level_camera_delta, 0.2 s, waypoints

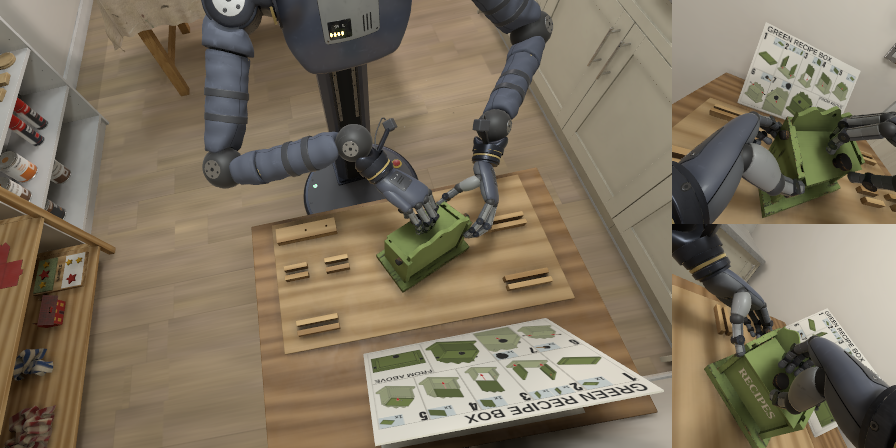R 92 735 348, 17 94 -28, 82 -30 -50, 35, tips 15 22 125, 21 72 125, 4 72 125, -13 72 122, -28 74 109. L 181 768 358, -73 50 -46, -52 2 85, 79, tips 15 -1 125, 21 -95 126, 4 -95 125, -12 -90 122, -28 -92 108. Camera 1685, -11 90 42, 99 12 0

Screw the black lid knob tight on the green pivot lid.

R500500500491451514499t500500500i500500500m500501500r500500500l500500500 L500500500500500500485t501486501i500509501m500507500r500499500l500500500
